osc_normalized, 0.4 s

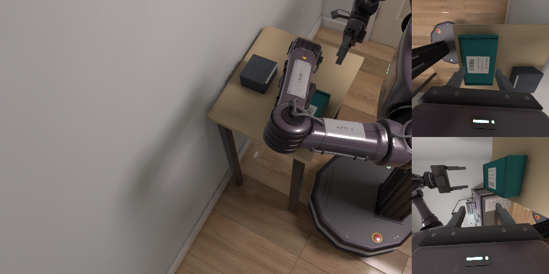R 276 -203 1035, 21 93 -31, -3 -31 -95, 70. L 381 8 1037, -1 -5 -100, 96 -29 0, 70. Base. Camera 271 695 2184, 28 -37 -88, -93 -33 -16

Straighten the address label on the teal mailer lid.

done
